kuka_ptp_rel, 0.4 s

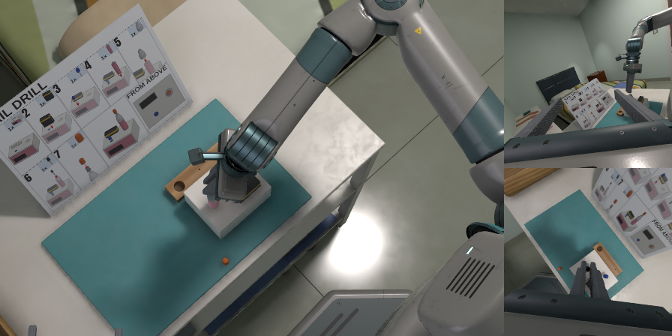R joints 99 18 -107 114 -105 62 59, 559 41 208, 24 22 -95, 67 -75 0, 10. L joints 3 33 47 122 105 -81 134, 489 414 388, 70 -71 -7, -70 -68 -21, 128. Torso joints 720. Camera 178 327 1721, 22 -23 -95, -72 -70 1

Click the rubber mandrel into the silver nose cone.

R: PTP_REL {A1 0.07, A2 0.03, A3 0.08, A4 0.05, A5 0.14, A6 0.06, A7 -0.07}
R: GRIP(23.8)
L: PTP_REL {A1 -0.04, A2 -0.02, A3 0.06, A4 0.04, A5 0.03, A6 -0.01, A7 -0.01}
